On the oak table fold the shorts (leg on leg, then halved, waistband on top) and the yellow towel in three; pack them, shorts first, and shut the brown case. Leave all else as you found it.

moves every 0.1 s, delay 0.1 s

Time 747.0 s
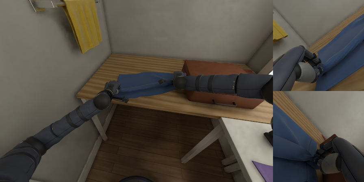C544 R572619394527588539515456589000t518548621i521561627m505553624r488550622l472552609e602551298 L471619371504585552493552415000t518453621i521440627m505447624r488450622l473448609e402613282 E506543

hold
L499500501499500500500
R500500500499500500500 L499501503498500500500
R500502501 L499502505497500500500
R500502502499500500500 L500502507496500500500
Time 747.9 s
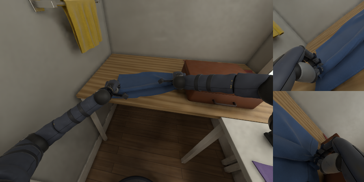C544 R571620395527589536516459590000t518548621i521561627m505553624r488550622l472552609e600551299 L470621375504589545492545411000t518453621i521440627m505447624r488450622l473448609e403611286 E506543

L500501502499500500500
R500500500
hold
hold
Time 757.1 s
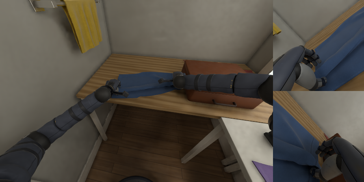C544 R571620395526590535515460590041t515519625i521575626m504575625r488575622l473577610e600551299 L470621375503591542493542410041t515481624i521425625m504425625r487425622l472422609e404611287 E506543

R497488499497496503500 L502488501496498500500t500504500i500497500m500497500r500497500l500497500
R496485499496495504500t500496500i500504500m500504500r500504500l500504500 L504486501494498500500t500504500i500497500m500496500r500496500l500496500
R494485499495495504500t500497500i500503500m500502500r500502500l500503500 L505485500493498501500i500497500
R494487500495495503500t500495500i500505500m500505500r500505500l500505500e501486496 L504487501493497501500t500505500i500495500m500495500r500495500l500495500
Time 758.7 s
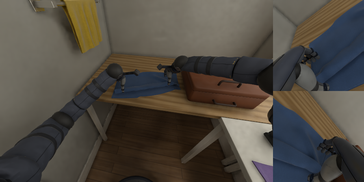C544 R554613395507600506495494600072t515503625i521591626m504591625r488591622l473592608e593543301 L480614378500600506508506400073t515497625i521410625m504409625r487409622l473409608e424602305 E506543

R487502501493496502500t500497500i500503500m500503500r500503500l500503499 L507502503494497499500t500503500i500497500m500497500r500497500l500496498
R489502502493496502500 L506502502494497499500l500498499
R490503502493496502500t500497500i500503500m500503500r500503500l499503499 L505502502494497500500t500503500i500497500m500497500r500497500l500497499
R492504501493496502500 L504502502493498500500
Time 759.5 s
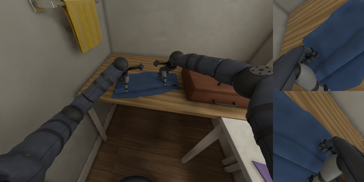C544 R547617395502599488485512598082t515498625i521595626m504595625r487596622l473595607e585551306 L484617379502599489515488402083t515502625i521404625m504404625r487404622l472404607e432599309 E506543

R500518500 L500516500
R500515500 L500514500
R500509500 L500509500
hold
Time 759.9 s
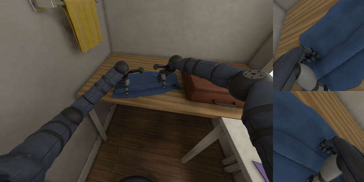C544 R547623395502599488485512598082t515498625i521595626m504595625r487596622l473595607e584554306 L484623379502599488515488402083t515502625i521404625m504404625r487404622l472404607e432601308 E506543

R500501499
hold
hold
R500500499i499501499 L500500499
R500500497 L500500497
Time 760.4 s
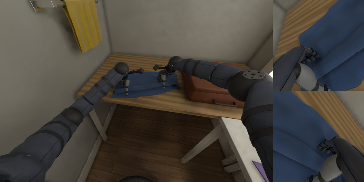C544 R547623395502599488485512598083t515498625i521596626m504596625r487596622l473595607e585554306 L484623379502599489515488402083t515502625i521404625m504404625r487404622l472404607e432601308 E506543

R501500494 L500500494
R502500492 L501500492
R502500490 L501500490m501500500
R502500489e508491497 L502500489
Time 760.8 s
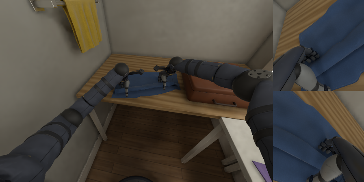C544 R547623392502599488485512598083t515498625i520597625m504596625r487596622l473595607e588553305 L484623376502599489515489402084t515502625i521404625m504403625r487404622l472404607e431602307 E506543

R502500488 L502500488
R502500488 L502500488499500499500m500501500
R501500488m501500500 L502500488
R502499488i501499501 L501500489
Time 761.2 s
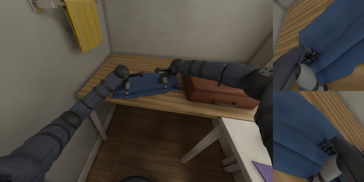C544 R548623387502599489485512598084t515498625i520597625m504597625r487596622l473595607e592549303 L485623371503599488515488402084t515503625i521404625m505403625r487404622l472404607e430605305 E506543

R502499488m500499500 L501501488m499501500
R502499488 L502500488m499502500
R501500490 L502500489
R501500491 L501500491
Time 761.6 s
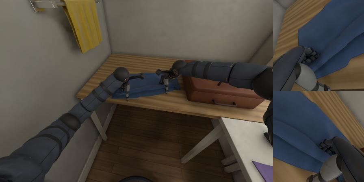C544 R549623382502599488485512598083t515498625i521596626m504596625r487596622l473595607e596547301 L486623366502599488515488402083t515503625i521404625m504404625r487404622l472404607e429606304 E506543

R501500494 L500500494
R501499496 L500500496
hold
R500500499
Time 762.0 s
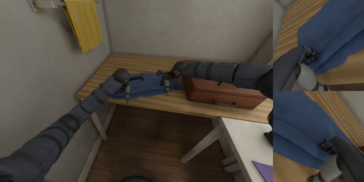C544 R549623380502599488485512598083t515498625i521596626m504596625r487596622l473595607e597546300 L486623364502599488515488402083t515502625i521404625m504405625r487404622l472404607e428607303 E506543

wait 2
R500500499 L501500499
R500500497 L501500497
R501499495 L501500495m501500500
R501499493 L501500493501500500500
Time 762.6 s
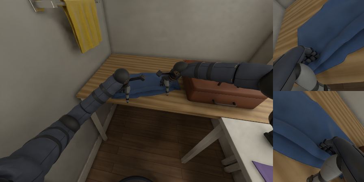C544 R549623379502599488485512598083t515498625i521596626m504596625r487596622l473595607e598546299 L486623363503599488515488402083t515502625i521404625m504404625r487404622l472404607e429607303 E506543

R501500490 L501500491
R502500489 L501500490501500501500
R502500488 L502500490
R502500488 L502499489m499500500
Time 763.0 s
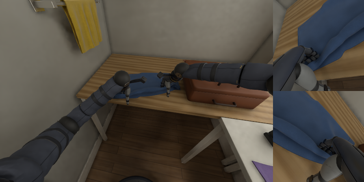C544 R550623375502599488485512598083t515498625i521596626m504596625r487596622l473595607e601544297 L486623359502599490515490402083t515502625i521404625m505404625r487404622l472404607e428609302 E506543

R501499489 L502499489501500500500
R501499489 L501500489
R501500489 L501500490
R502500489 L502500490501500500500
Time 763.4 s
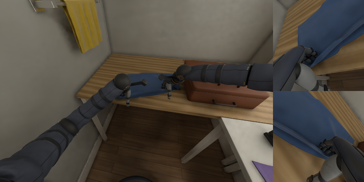C544 R551623370502599488485512598083t515498625i521596626m504596625r487596622l473595607e604543295 L487623355502600491516491402083t515502625i521404625m504404625r487404622l472404607e427610300 E506543

R502500490 L502500491
R502499491 L501500492
R500500493 L501499495
R500500496 L501500497
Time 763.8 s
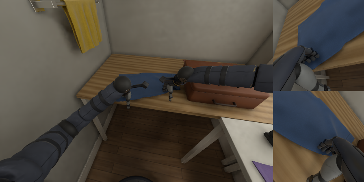C544 R551623366502599488485512598083t515498625i521596626m504596625r487596622l473595607e606542294 L488623352502600492516492402083t515502625i521404625m504404625r487404622l472404607e427611300 E506543

hold
L500500499
hold
hold
R500498499t500498500i500502500r500499500l500501500 L500497501501500501500i500499500m500499500r500499500l500499499
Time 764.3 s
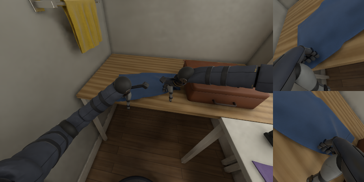C544 R551623366502599488485512598083t515498625i521596626m504596625r487596622l473595607e606542293 L488623351502600492515491402083t515502625i521404625m504404625r487404622l472404607e427611299 E506543

R500495499t500504500i500499500m500498500r500495500l500498501 L499493503t500502500i500498500m500498500r500497500l500497499
R500490499t500501500r500499500l499500500e499492498 L499487505501501500500e498491507
R499487498501501500500t500506501i500497500m500498500r500497500l500498501 L498483506t500504500i500497500m500496500r500496500l499495498
R499483497t501520501i499490501m500494500r500497500l500497501 L497482509501502500500
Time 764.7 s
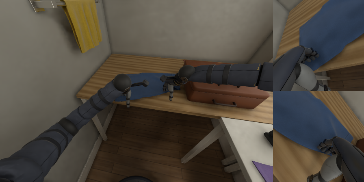C544 R551619365502599489485512598079t515500625i521594626m504594625r487594622l472594608e606539292 L487618353501600493515493401089t515505625i521401625m504402625r487401622l472402606e427608302 E506543

R499482496501502500500t500501499i500497499m500497500r500497499l500499500 L496483511501502500500t500502500i500497500m500497500l500497498
R499482496i500499499m500498500 L496488514501502501500i500499500
R498484494501501500500t499494499m500498500r500498500l500499501 L496495515501502501500
R498484494501501499500t500515499i500493500m500493499 L495499518502503500500l500499500
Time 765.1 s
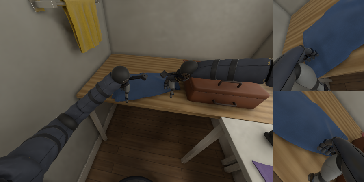C544 R551612364501600490487510599072t515503625i521591625m504590625r488590621l472592608e608535290 L486613359500600494512494401093t515507624i521399625m504399625r487399622l472399604e427604305 E506543

R499485493501502499500t500504500i500495500m500495500r500496500l500496501 L495500520502503500500
R499485492502502499500t500498499i500499500m500499500 L494500522501503500500
R499486490502501498500t500502499i500496500m500497500r500495500l500495500 L494500524501503500500
R499487489501501498500t500501500i500497500m500497500l500497500 L494501525501503500500
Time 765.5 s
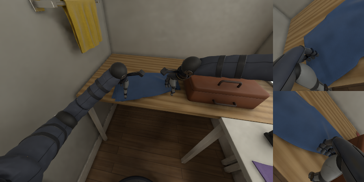C544 R550605360503600493490508599061t515509624i521586625m504585625r488586621l472587609e609531287 L483613368499600496507496400093t515507625i521399625m504399625r487399622l472399604e426602306 E506543

R498487489501502499500t500509500i500495500r500495500l500496500 L494502525501503500500
R498487488502502499500t500502500i500497500m500497500r500497500 L495502525502503499500
R499487486502501498500t500508500i500496500r500495500l500496500 L495501525502503499500
R500488484501501498500t501520497i500489499m500494499l500497500 L495502524502502500500
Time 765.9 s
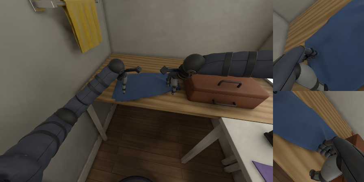C544 R550600355505600495492505600050t515516624i521580625m504581625r488581622l472582609e610528284 L481614379500600497502497400093t515507625i521399625m504399625r487399622l472399604e427600307 E506543

R499488484501502498500t500503500i500495500m500495500r500495500l500495500e502488491 L495502523502502500500
R499489483502502499500m500496500e501488491 L495503521501503500500
R499489482502502498500t500498500i500499500m500500501r500495500l500495500e503490490 L495504519501503500500
R499490481t500499500i500498500m500498500r500497500e504493491 L496506516501502500500
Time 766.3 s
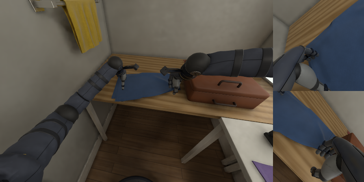C544 R550595348508600498495502600039t515521624i521574625m504576625r488575622l472577609e612523280 L479616388499600498499498400093t515507625i521399625m504399625r487399622l472399604e428597309 E506543

R499491481501501499500t500504500i500497500m500499500r500496500l500496500 L498509514
R500493482501501499500t501516497i500491499m500495499 L498513511501501500500
R500494483501501498500t500501500i500497500m500496500r500498500l500498500 L498516508
R499495488501501499500m500496500r500499500 L498513506
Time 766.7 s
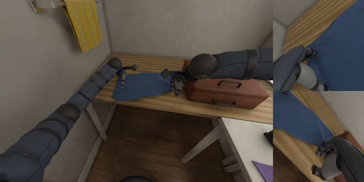C544 R550592340510600500497501600023t516531623i521567625m504572625r488571622l472573609e614521276 L478621393499600499497499400093t515507625i521399625m504399625r487399622l472399604e429597309 E506543

R499497492t499492502 L499508503
L500503501
hold
L500500500
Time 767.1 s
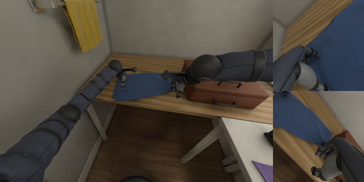C544 R550591338510600500497500600031t515523624i521569625m504570625r488571622l472573609e614521276 L477623394499600499497499400093t515507624i521399625m504399625r487399622l472399604e429598309 E506543

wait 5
L500501500
hold
L500500500
hold
hold
L500500500
hold
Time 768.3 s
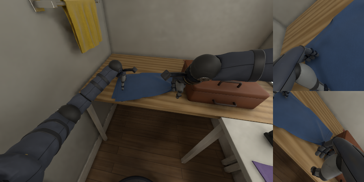C544 R550591338510600500497500600031t515523624i521569625m504570625r488571622l472573609e614521276 L477623394499600499497499400093t515507625i521399625m504399625r487399622l472399604e429598309 E506543

hold
L500503499501499500500
L500505499
L500506499501500499500
L500504500501500499500
hold
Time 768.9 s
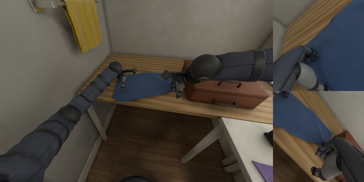C544 R550591338510600500497500600031t515523624i521569625m504570625r488571622l472573609e614521276 L478625394500600501498501400093t515507624i521399625m504399625r487399622l472399604e429600308 E506543

L500502500
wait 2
Lm501500500
L499502501
L498502503500501500500
L498502504500502500500i499499500
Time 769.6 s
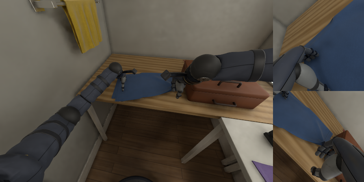C544 R550591338510600500497500600031t515523624i521569625m504570625r488571622l472573609e614521276 L477625395500600501498501400094t515508624i521399625m504399625r487399622l472399604e429600308 E506543

L497502505t500499500
L496502506500502500500m500499501
L495502506
L495502506500502500500
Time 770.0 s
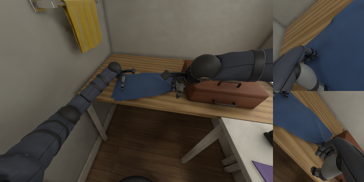C544 R550591338510600500497500600031t515523624i521569625m504570625r488571622l472573609e614521276 L476625397500600501495501400094t515509624i520399625m505400626r487399622l472399604e429599309 E506543

L496502506500502500500t500498500m499499500
L495502506m499498500
L495503506500502500500i501500500
L495503506
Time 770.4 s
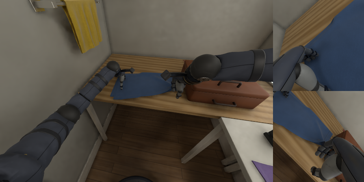C544 R550591338510600500497500600031t515523624i521569625m504570625r488571622l472573609e614521276 L475625399501600502492502400094t516508624i520398625m504399626r487399622l472399604e429598309 E506543

L496502506500501501500t499498501
L497502505500501501500m499498499
L497503504499501500500
hold
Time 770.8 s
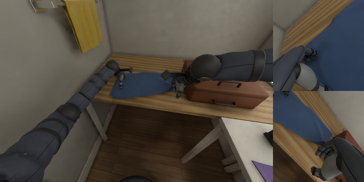C544 R549591338510600500497500600031t515523624i521569625m504570625r488571622l472573609e614521276 L474625401500600502490502401095t516508624i521398625m504399625r487399622l472399604e429597310 E506543

L498502501500501500500t498497501
Li499501500m499499500
hold
hold
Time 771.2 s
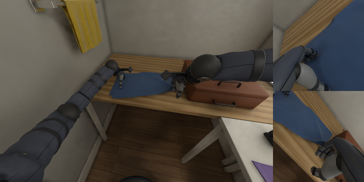C544 R549591338510600500497500600031t515523624i521569625m504570625r488571622l472573609e614521276 L474625401500600501489501401094t516508624i521399625m503398625r487399622l472399604e429597310 E506543

Lt497498500
hold
L498500500501500500500
L498497499502499500500
L498493497503499500500
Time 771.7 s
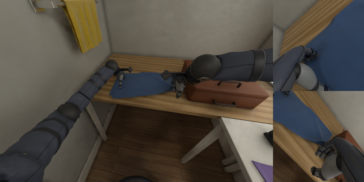C544 R549591338510600500497500600031t515523624i521569625m504570625r488571622l472573609e614521276 L473625401500600502489502401093t514507624i521399625m503398625r487399622l472399604e428597309 E506543

L498490494504500500500m501501500
L498488492505500500500t501501500
L497490491505500499500i501500500
L496494490505500499500
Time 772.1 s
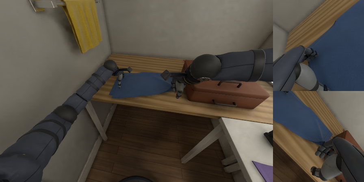C544 R550591338510600500497500600031t515523624i521569625m504570625r488571622l472573609e614521276 L472621398500600508490508401093t514507624i520399625m504399625r487399622l472399604e424599307 E506543

L495497488504500500500
L496498485504500500500
L495498482504500499500
L494499480503500499500
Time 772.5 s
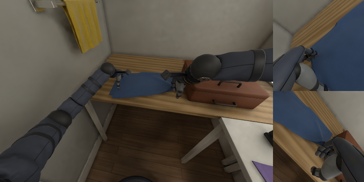C544 R550591338510600500497500600031t515523624i521569625m504570625r488571622l472573609e614521275 L471619393501599515490515402093t514507624i521399625m504399625r487399622l472399604e418603302 E506543

L493499480503500500500
L494499480504500500500
L495499480504500499500
L495500481504500499500e483504487
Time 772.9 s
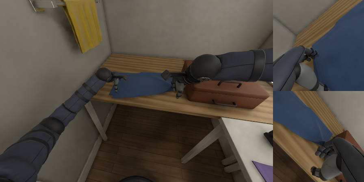C544 R550591338510600500497500600031t515523624i521569625m504570625r488571622l472573609e614521276 L468619385502598521490521403093t514507624i521399625m504399625r487399622l472399604e411607296 E506543

L495500484504500500500e485502488
L495500486503500500500e488503489
L497500489503500500500
L498501493503500500500
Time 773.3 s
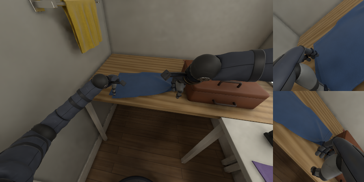C544 R550591338510600500497500600031t515523624i521569625m504570625r488571622l472573609e614521276 L466619378502596526491527404093t514507624i521399625m504399625r487399622l472399604e406608291 E506543

L499503497
L499508498501500499500
L500510500
L500508500
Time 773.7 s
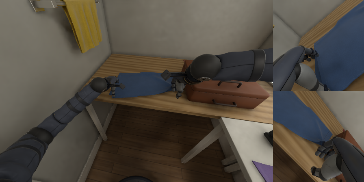C544 R550591338510600500497500600031t515523624i521569625m504570625r488571622l472573609e614521276 L466621377503596529491529405093t514507624i521399625m504399625r487399622l472399604e405610289 E506543

L500505500
hold
L500502500t501501500
hold
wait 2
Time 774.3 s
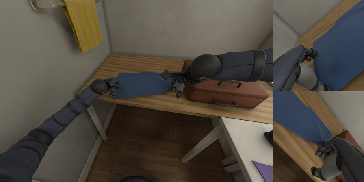C544 R550591338510600500497500600031t515523624i521569625m504570625r488571622l472573609e614521276 L466622377503596529491529405093t514507625i521399625m504399625r487399622l472399604e405610289 E506543

L499502501t502502499
L497502502
L496501504
L495501505501501500500
L494501505
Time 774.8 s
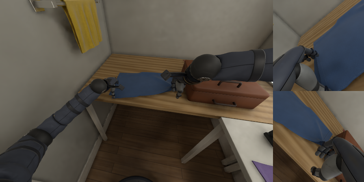C544 R550591338510600500497500600031t515523624i521569625m504570625r488571622l472573609e614521276 L464622378503596529490529405095t517509624i521399625m504399625r487399622l472399604e404609289 E506543

L494501505t499499501
L494501505t498498501
L494501505
L494502505
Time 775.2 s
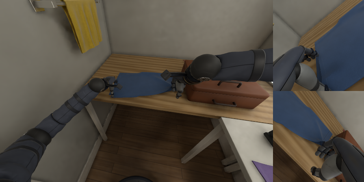C544 R550591338510600500497500600031t515523624i521569625m504570625r488571622l472573609e614521276 L462622380503596529490530405095t517509624i521399625m504399625r487399622l472399604e403609289 E506543

L495501504t497498500
L495501504
L496501503
L498501502
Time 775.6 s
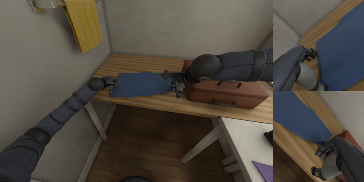C544 R550591338510600500497500600031t515523624i521569625m504570625r488571622l472573609e614521276 L460622382503596529490530405093t516507624i521399625m504399625r487399622l472399604e403608289 E506543

L499501501
Lt497499500
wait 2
L500498500500501501500m500501500l500501500
L501494500498501501500t499498500i500502500r500503500l500503502
